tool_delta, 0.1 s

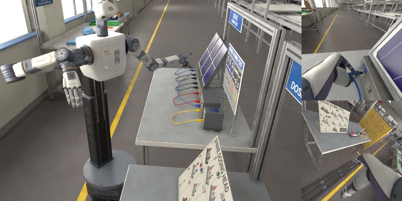R -351 538 1066, 0 100 0, 40 0 -92, 96, tips 15 -12 123, 21 106 124, 4 106 125, -13 107 122, -28 104 102. L 395 805 2252, 62 79 2, 4 0 -100, 3, tips 15 -34 124, 16 -58 126, 7 -45 63, -10 -43 56, -22 -41 51. Base. Camera 863, 0 45 89, 100 0 0

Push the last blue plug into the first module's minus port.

R500500500 L501499504500500500497t504469487i506530485m500500500r500501500l500500500 B500500500
